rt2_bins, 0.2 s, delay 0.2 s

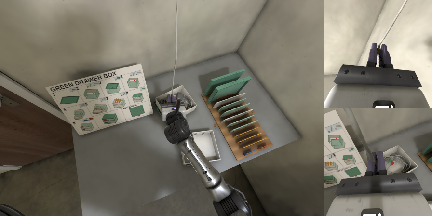R 522 73 216, 87 38 -32, 40 -92 0, 3. L 502 69 953, 76 -46 -47, 35 89 -30, 10. Base. Head 17 66. Camera 217 18 803, 39 12 -91, 30 -95 0

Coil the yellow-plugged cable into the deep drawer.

0 139 116 113 128 128 128 254 142 116 113 133 142 130 255 128 128 128 128 128
